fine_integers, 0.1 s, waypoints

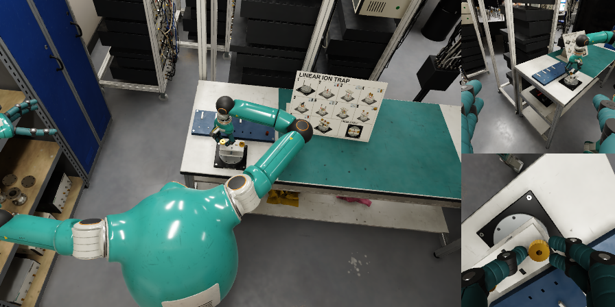R 393 -296 121, 1 0 -100, 84 55 0, 25, tips 0 -22 145, 12 20 147, -12 20 147. L 419 318 450, 35 -87 -34, -92 -38 2, 126, tips 0 75 145, 12 -74 147, -12 -74 147. Base. Camera -393 -2 1272, 51 -22 -83, -32 -95 5
39271,-29558,12120,14873,27588,3,2501,0,-2174,14547,1151,2028,14679,-1151,2046,14657,41879,31785,44983,17921,-11791,12386,12610,0,7515,14544,1152,-7410,14652,-1152,-7410,14652,0,0,0

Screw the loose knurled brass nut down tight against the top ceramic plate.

39220,-29555,12139,13556,28268,7,2396,0,-2093,14540,1152,1969,14659,-1151,2106,14646,41885,31794,44977,17967,-11770,12413,12610,0,7516,14543,1152,-7410,14652,-1151,-7410,14652,-5,-20,1
